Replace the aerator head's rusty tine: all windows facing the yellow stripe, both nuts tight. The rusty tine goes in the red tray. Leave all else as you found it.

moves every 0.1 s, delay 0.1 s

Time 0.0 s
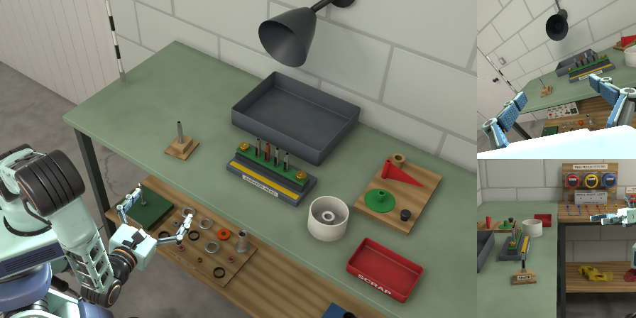C545 R450759471541507591589520458138e417668406

hold
B502498500
B506493500
B511486500
B516479501
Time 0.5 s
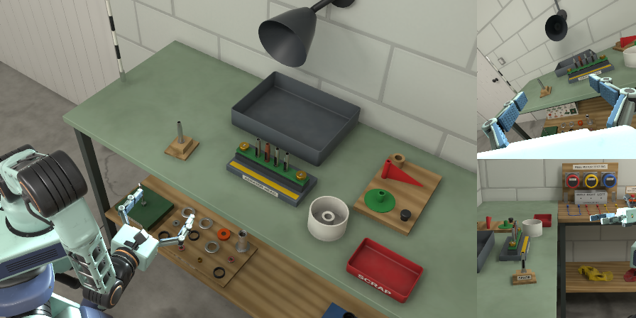C545 R452759470541507591589520458138e418668406

B520473501
B523469501
B525467500
B526467500
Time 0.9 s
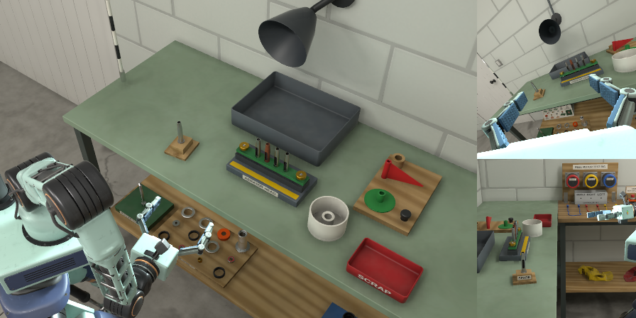C545 R465759463541507591589520459138e430668399

B524468501
B522471501
B519475501
B515481500
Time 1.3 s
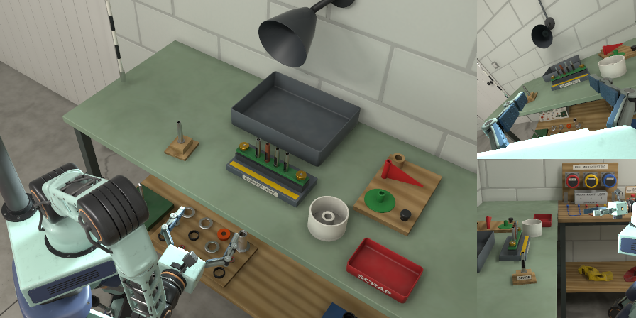C545 R480759455541507591589520459138e446668391

B510487500
hold
hold
hold
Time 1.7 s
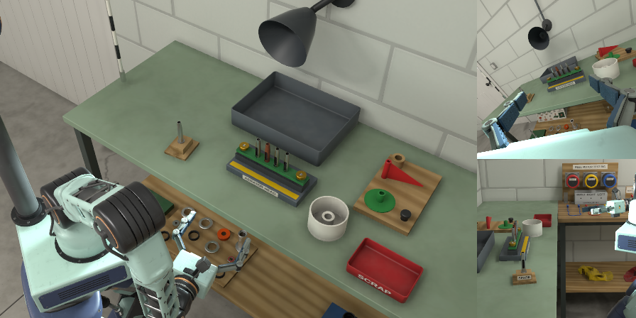C545 R485760452540507591589520459138e453668388

hold
hold
hold
hold
R502501501499499499500
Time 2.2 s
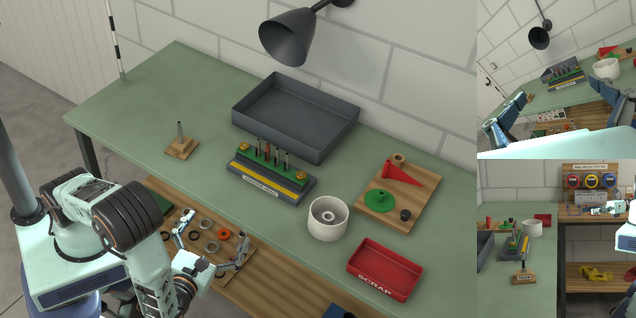C545 R485759452541507591589520459138e453668388

R506504502496498498500
R510506505492497497500
R511509508489494495500
R510511512485490493500
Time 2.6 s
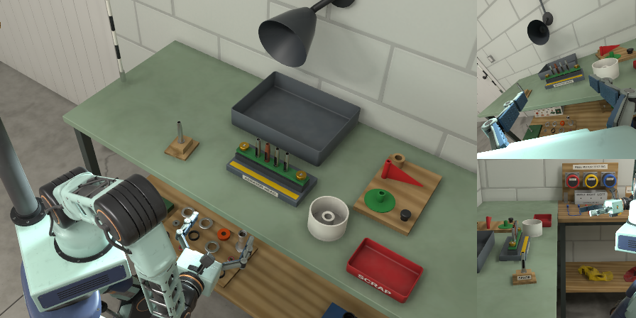C545 R488761454537513592591513461138e454666390

R507514515482487492500
R506516517479484490500
R509516518477481488500
R514515518474480485500
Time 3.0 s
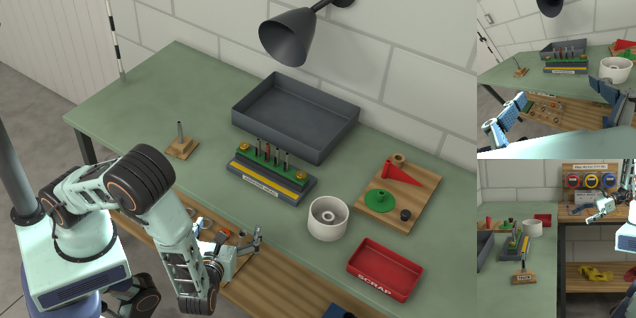C545 R491768460520535591598491482138e457660401

R519512517473479481500
R525507517472478478500e493476547
R528502518471476476500e488475549
R522501515469471474500
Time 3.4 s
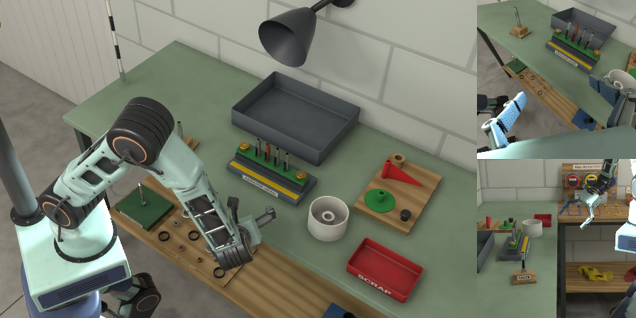C545 R500773468507567574590464524138e457650419

R514501506467466473500
R518494502466464470500
R527485508469464468500
R529482519476468473500
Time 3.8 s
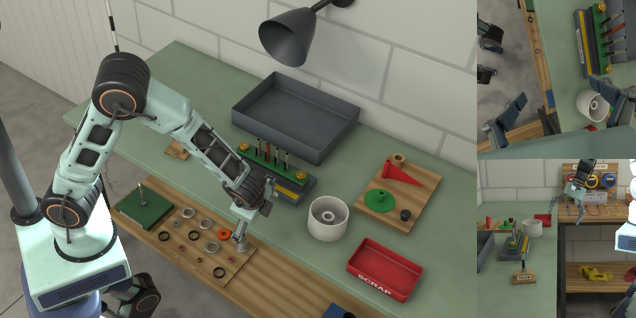C545 R509771471512592538543461581138e447641438

R524487528484474481500
R519491535488478486500
R517491538490480487500
R515490540492481487500
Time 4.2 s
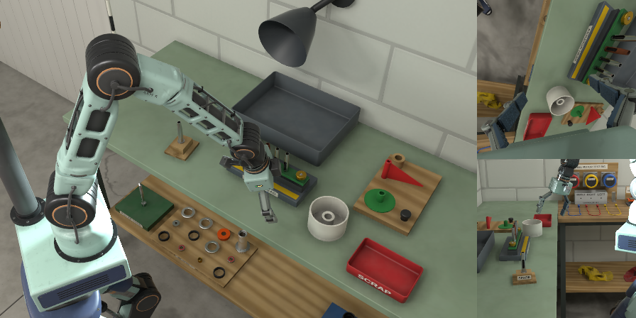C545 R519766483527594523497477597138e442638449

R512489540493481488500
R509489539494483489500
R507488538496485489500
R504489534497487491500
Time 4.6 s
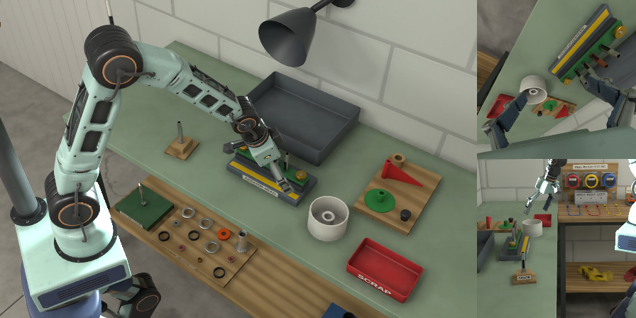C545 R525761501537590522467490594138e441639457

R503489530498488492500
R502491525498490493500
R501494519499493495500
R500496513499496497500
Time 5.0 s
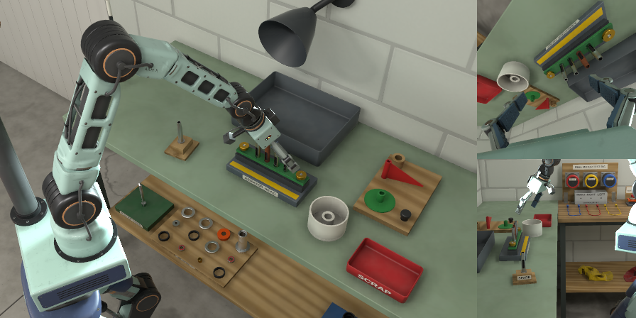C545 R526757513543587525451499587138e439639462

R500498506500498498500
R500499502
hold
hold
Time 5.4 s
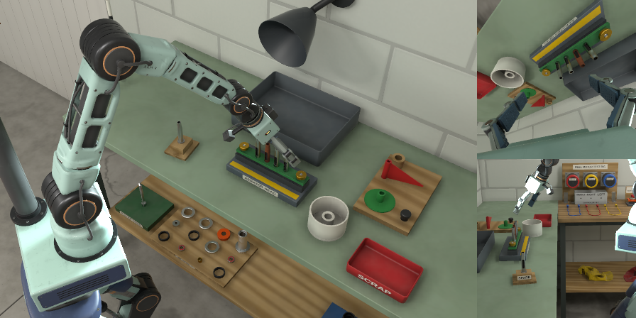C545 R526756515544586526449500586138e439639463

R503501500503508504460
R507503500507518509460
R512505500511529513460
R515506500514537516460
